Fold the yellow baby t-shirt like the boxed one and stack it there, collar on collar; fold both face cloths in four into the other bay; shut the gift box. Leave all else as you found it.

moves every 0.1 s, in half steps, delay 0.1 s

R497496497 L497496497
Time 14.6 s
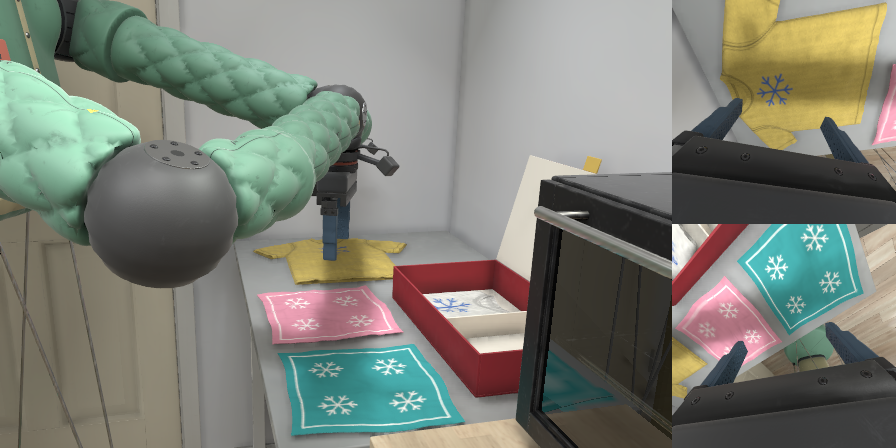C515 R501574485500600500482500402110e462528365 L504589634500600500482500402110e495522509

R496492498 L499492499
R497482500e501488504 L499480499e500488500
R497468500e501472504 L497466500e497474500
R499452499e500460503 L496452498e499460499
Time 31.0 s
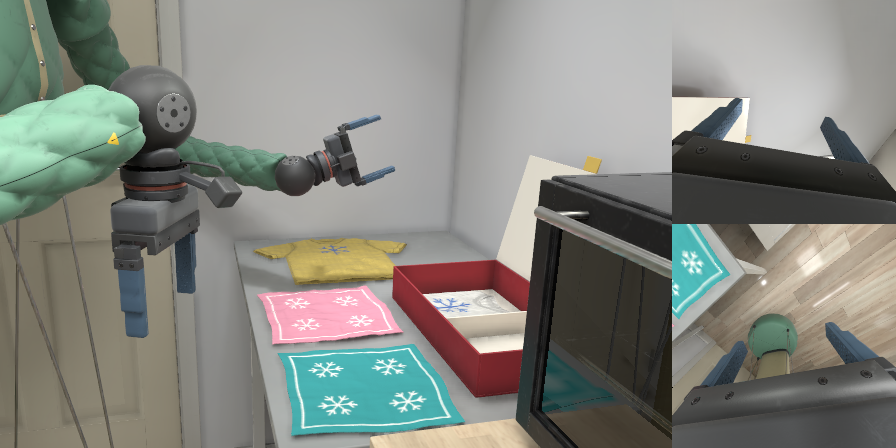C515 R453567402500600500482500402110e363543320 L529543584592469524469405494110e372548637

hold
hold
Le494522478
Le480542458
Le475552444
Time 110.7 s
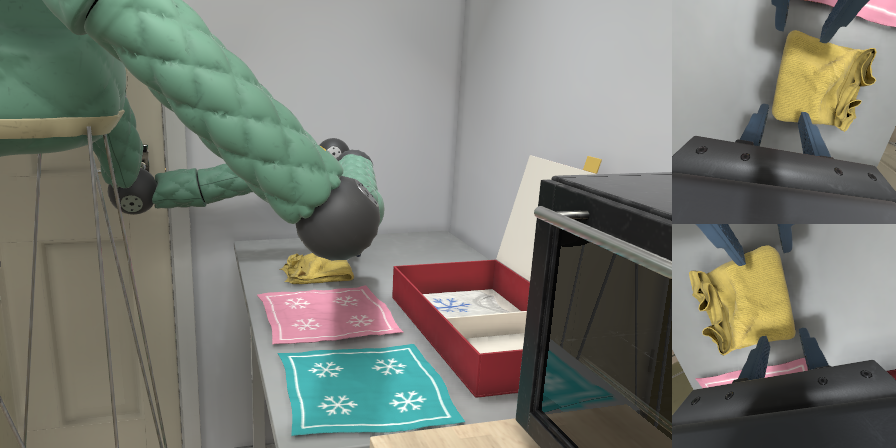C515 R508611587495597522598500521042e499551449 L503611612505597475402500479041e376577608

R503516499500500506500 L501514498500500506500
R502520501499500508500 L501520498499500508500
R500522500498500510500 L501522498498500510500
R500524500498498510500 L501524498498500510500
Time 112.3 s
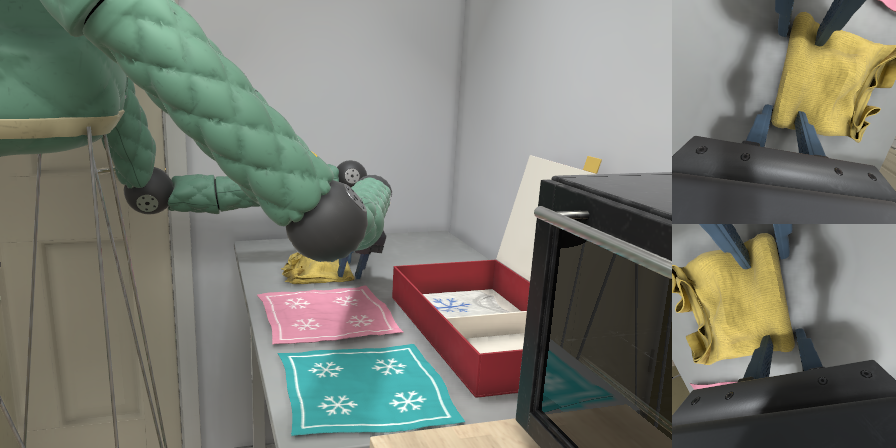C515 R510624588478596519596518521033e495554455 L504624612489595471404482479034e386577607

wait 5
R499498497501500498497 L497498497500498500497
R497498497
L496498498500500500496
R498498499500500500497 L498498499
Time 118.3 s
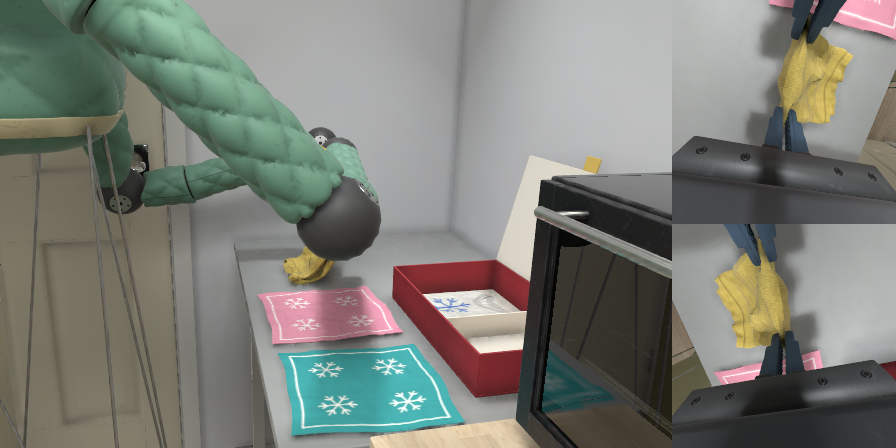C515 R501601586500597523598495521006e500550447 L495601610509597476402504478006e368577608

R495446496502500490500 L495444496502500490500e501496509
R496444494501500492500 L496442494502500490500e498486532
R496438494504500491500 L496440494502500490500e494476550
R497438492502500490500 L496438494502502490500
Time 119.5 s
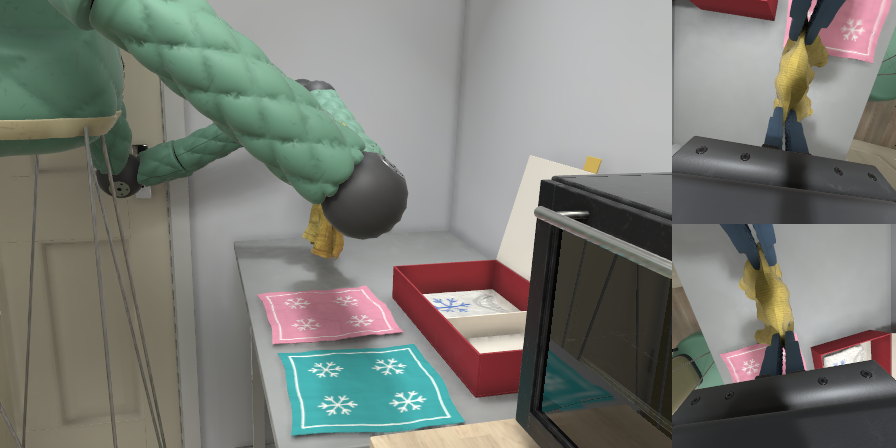C515 R501570581518594527595476521006e509541444 L496571604527594479405523479006e366570622

R537474474500500494500 L537470479502500494500
R539474469502500494500 L541470469500500494500
R542470461502500494500 L542470461500500494500e556512480
R541468454502500494500 L542468457503500493500e561510478
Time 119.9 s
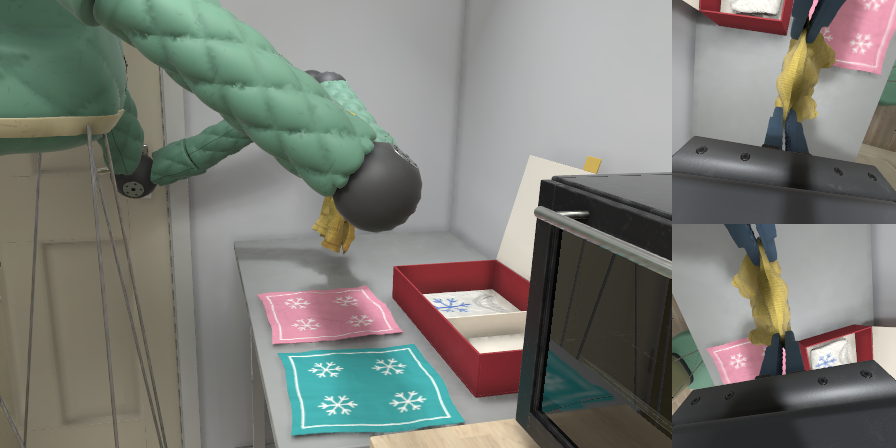C515 R511566575522593528594472520006e513537436 L505565600531593480406527480006e376571620

R541470454500500494500 L543470453503500493500
R544474458500500494500 L545474456500500494500
R549480462500500494500 L549480460500500494500
R552486463 L551484465
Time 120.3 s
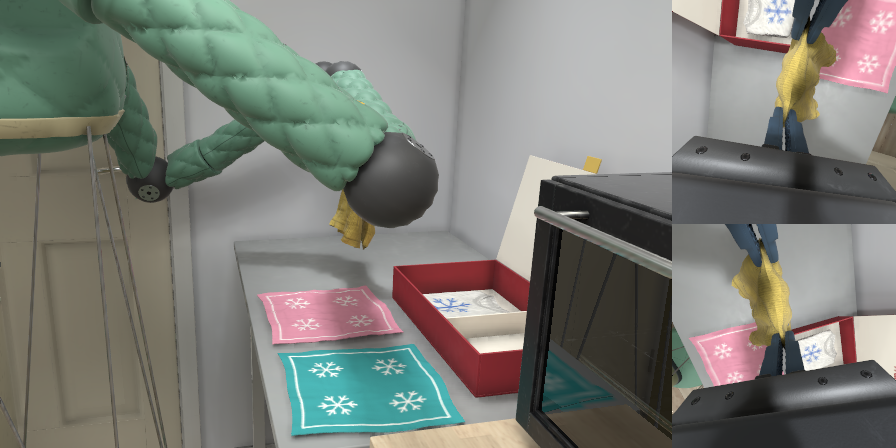C515 R520560566526592529593468520006e516533427 L515561591535592481407531480006e387572616

R549490466502500496500 L549488466502500496500e560502475
R547492465502500496500 L544492467500500496500
R543494466502500496500 L542494468500500494500
R542494468502500496500e509482469 L542494468
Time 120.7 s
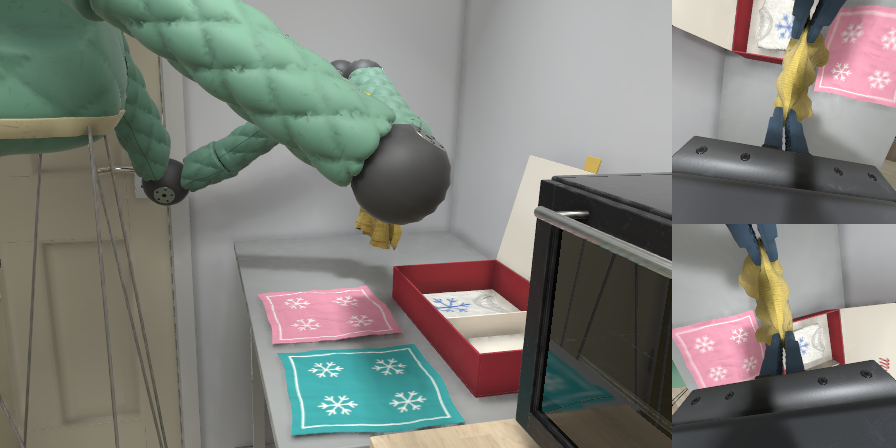C515 R531560559527592529592466520006e517529419 L526559584538591481408534480006e397572612

R544496468502500494500 L544496468502500496500
R551498467 L549498466502500496500
R550500469502500496500 L551500467502500496500
R553502468500500496500 L553500468500500496500
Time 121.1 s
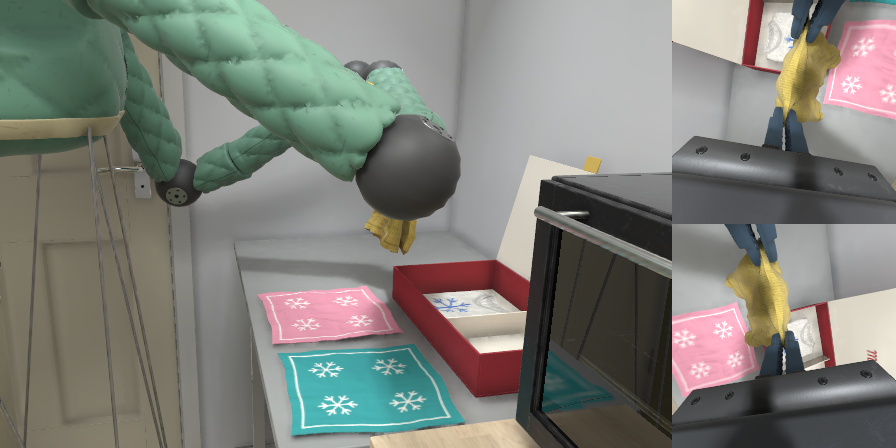C515 R542560553530590530591463520006e518526411 L536560577540590482409536480006e406572608

R553502468500500496500 L553500466500500496500e554494469
R555500467 L554500469502500496500e555494467
R556500465502500496500 L556498465502500496500
R555500467502500496500 L555500467502500496500
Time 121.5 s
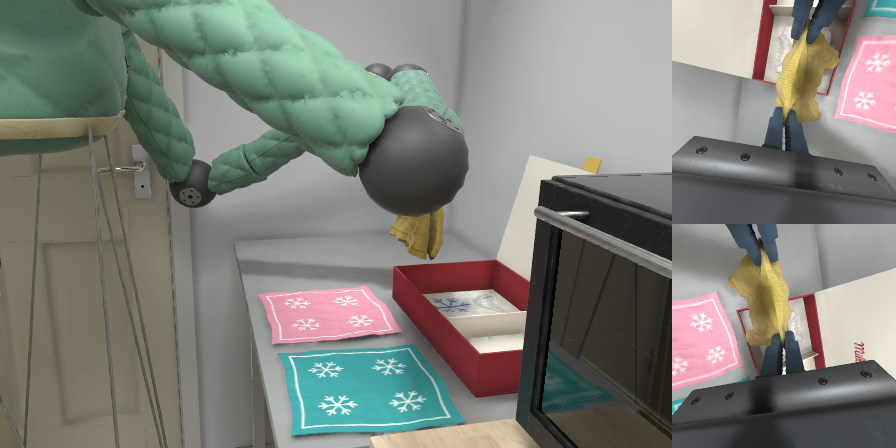C515 R554561546532590530590461520006e518523405 L549561570541589483410538481006e416571602

R554500469502500496500 L554500469500500496500
R555500471502500496500 L554502470500500496500
R554502470500500496500 L553500472502500496500
R551500471500500496500 L550500473502500496500
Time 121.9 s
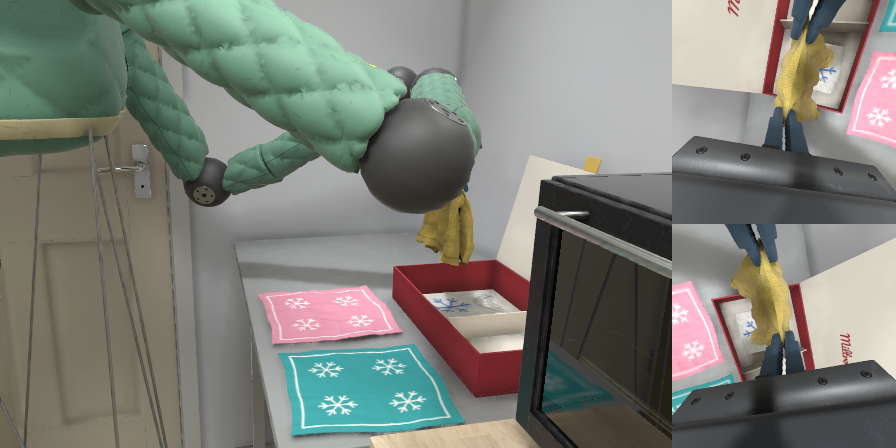C515 R566562539534589531589459520006e518521400 L561562564543589483410540481006e426568597

R549500475 L548500473500500496500
R547500476501500498500 L547502476
R542500478502500496500 L543500479502500496500e544486473
R538500481 L536500481
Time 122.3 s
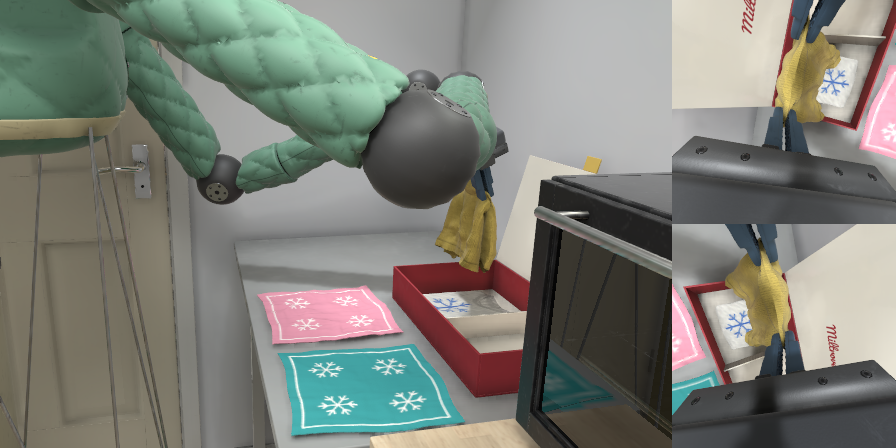C515 R577562534535588531588458519006e518519396 L572563558545588483411542481006e434566592

R533500483 L533498483
R528498484499500497500 L530498486499498497500
R522500488 L522500488
R519500491 L516498492501500498500
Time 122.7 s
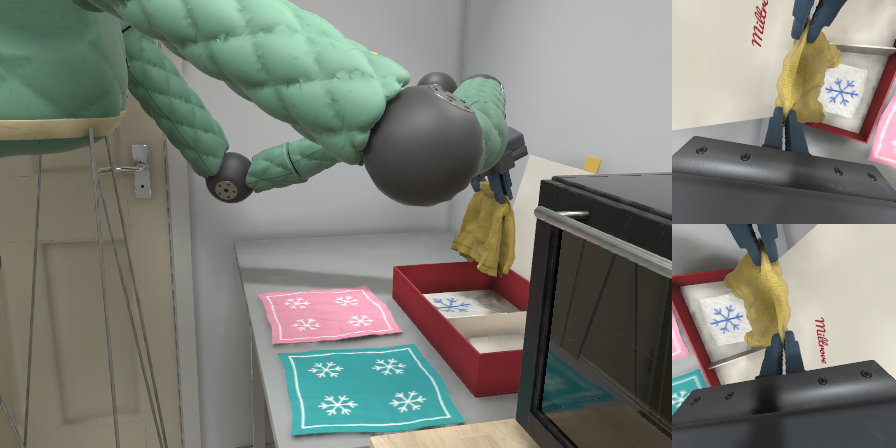C515 R584563530536588531588457520006e518518395 L578563555546587484412542480006e439564589

R513498495 L513496495
R506496496 L508496497
hold
hold
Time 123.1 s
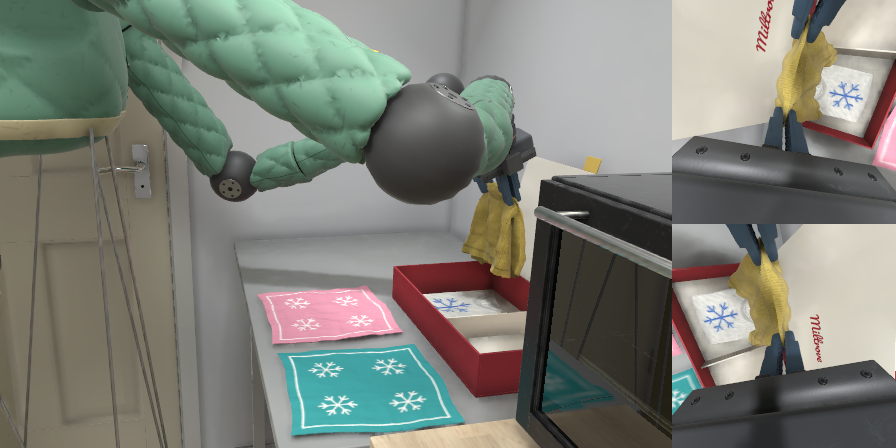C515 R586563529536588531588457519006e518517394 L581563554546587484412543481006e441563588

hold
hold
hold
R496496505 L497498503
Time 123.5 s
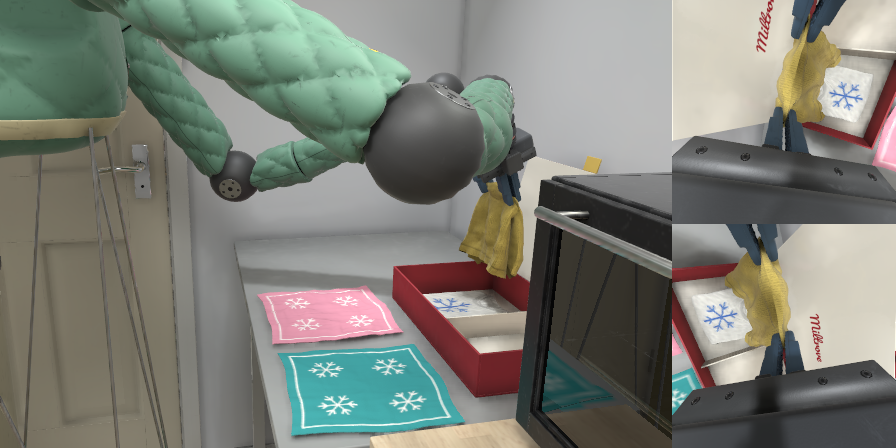C515 R586563529536588531588456520006e518517394 L581563554546587484412543481006e441563588

L496498505
hold
hold
hold
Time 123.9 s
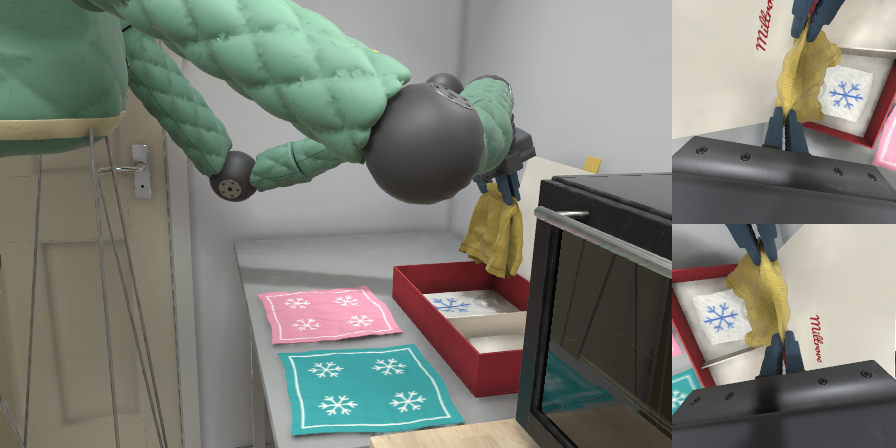C515 R586563529536588531588457520006e518517395 L581563554546587484412543481006e440563588

hold
hold
hold
hold
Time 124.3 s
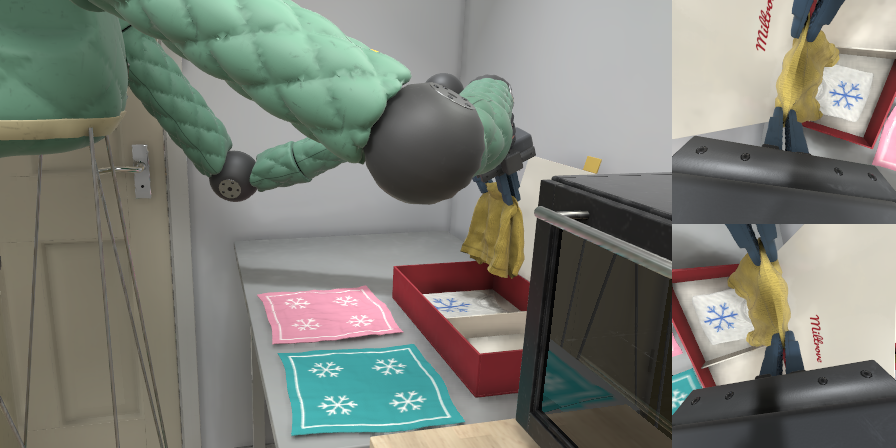C515 R586563529536588531588457520006e518517395 L581563554546587484412543481006e440563588

hold
hold
hold
hold
